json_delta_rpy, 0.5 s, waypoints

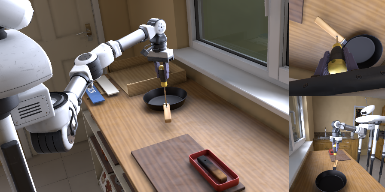R 831 318 222, 2 -1 -100, -35 94 -2, 33. Base. Camera 74 -891 760, 43 81 -40, 85 -52 -12

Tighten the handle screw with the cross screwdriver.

{"arm": {"position": {"x": 0.5, "y": 1.2, "z": 4.7}, "rotation": {"roll": -0.7, "pitch": 1.0, "yaw": 44.1}, "grip": 0.22}, "base": {"forward": -0.1, "left": 0.2, "turn_left": 0.0}}
